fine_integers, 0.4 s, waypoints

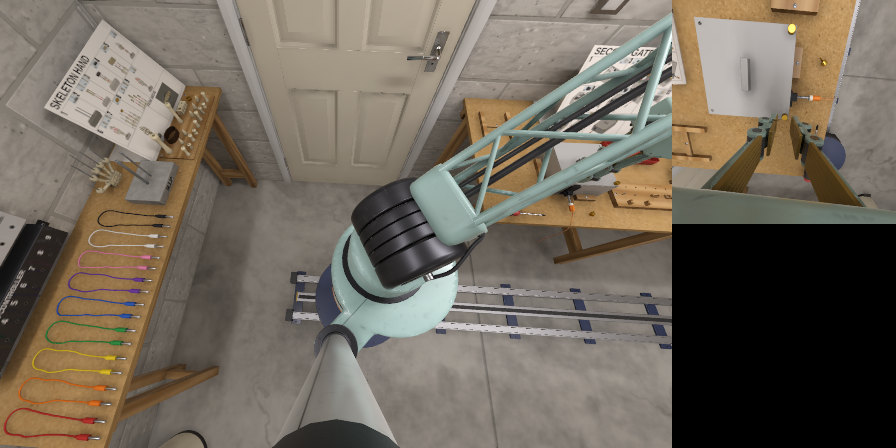R -240 -715 951, 10 7 -99, -62 79 0, 26. Base. Head -45 69. Camera 20 170 1627, 26 -26 -93, -71 -71 0
-23951,-71543,95109,-9895,28593,542,2623,0,0,0,-7869,11988

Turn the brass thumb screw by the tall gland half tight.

-23975,-71563,93917,-14741,27694,-39,2623,-1,3,-3,-7869,11986
